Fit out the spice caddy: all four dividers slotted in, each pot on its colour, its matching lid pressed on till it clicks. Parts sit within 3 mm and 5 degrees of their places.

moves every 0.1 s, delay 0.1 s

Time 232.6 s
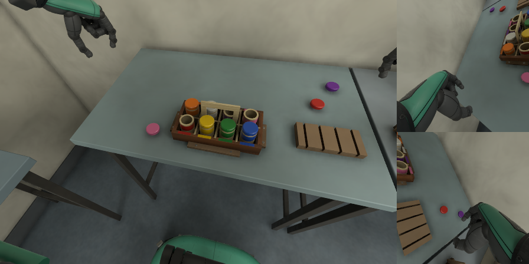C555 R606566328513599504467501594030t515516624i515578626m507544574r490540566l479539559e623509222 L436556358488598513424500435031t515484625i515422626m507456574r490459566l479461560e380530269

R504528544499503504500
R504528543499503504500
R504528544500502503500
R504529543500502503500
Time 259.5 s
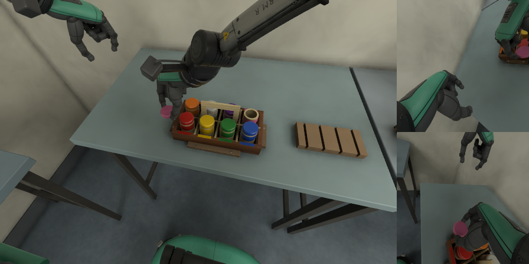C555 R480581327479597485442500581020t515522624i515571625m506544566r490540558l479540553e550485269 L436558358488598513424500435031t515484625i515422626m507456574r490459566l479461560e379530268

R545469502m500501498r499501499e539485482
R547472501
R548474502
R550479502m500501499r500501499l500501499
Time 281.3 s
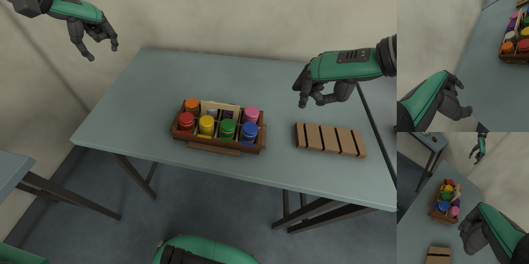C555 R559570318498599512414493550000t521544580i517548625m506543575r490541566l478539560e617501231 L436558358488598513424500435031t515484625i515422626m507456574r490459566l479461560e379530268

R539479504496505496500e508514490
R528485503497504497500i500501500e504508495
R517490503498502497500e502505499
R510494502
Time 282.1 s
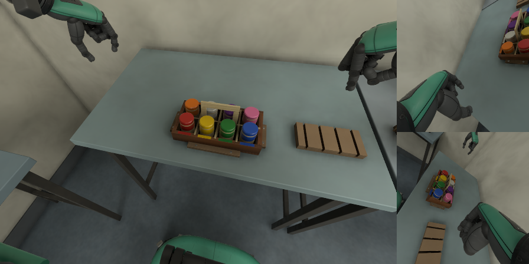C555 R576561319505600506417501556000t521544580i518547624m506543575r490541566l478539560e622508226 L436558358488598513424500435031t515484625i515422626m507456574r490459566l479461560e379530268

Ri499501500
Rt500501508i498509503
Rt498493528i497528505
Rt496470542i497542503
Rt495451535i499548498l501500500
Rt496452516i500535495
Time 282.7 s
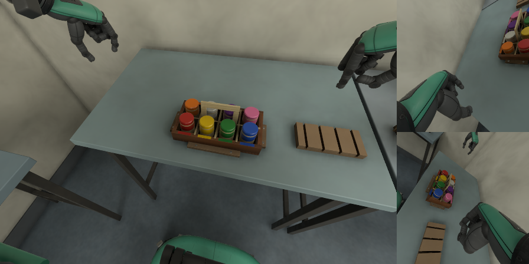C555 R576561319505600506417501556005t519537607i515570629m506543575r490541566l478539560e621508226 L436558358488598513424500435031t515484625i515422626m507456574r490459566l479461560e379530268

hold
Rt499487497
hold
hold
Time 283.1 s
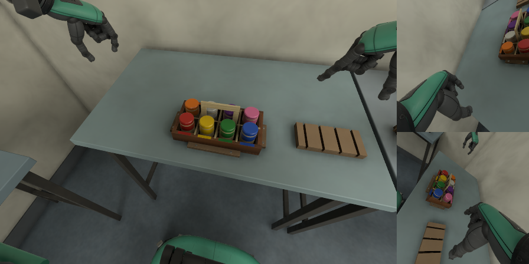C555 R576561319505600506417501556068t515490624i515603625m506543575r490541566l478539560e621508226 L436558358488598513424500435031t515484625i515422626m507456574r490459566l479461560e379530268

hold
hold
hold
hold
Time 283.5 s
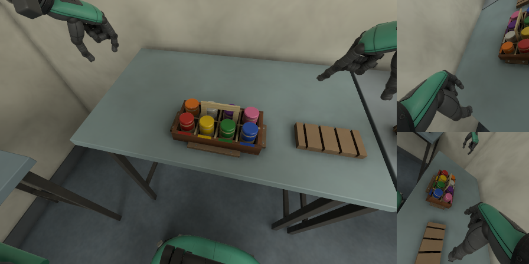C555 R576561319505600506417501556071t514488623i515603625m506543575r490541566l479539560e621508226 L436558358488598513424500435031t515484625i515422626m507456574r490459566l479461560e379530268

hold
hold
hold
hold
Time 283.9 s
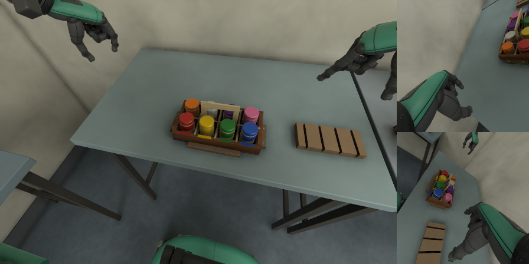C555 R576561319505600506417501556071t514488623i515603625m506543575r490541566l479539560e621508226 L436558358488598513424500435031t515484625i515422626m507456574r490459566l479461560e379530268

done
